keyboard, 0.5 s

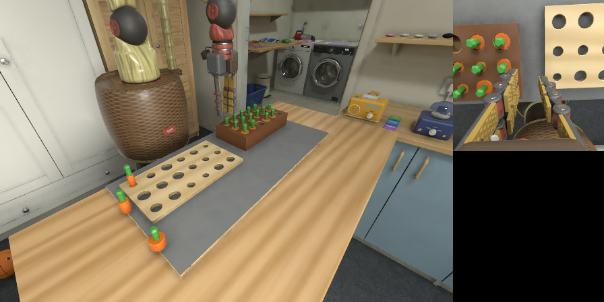R -12 264 663, 1 100 0, -68 0 -73, 29. Camera 419, -1 55 83, 100 2 0

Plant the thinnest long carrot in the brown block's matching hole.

> a93 f1 s80
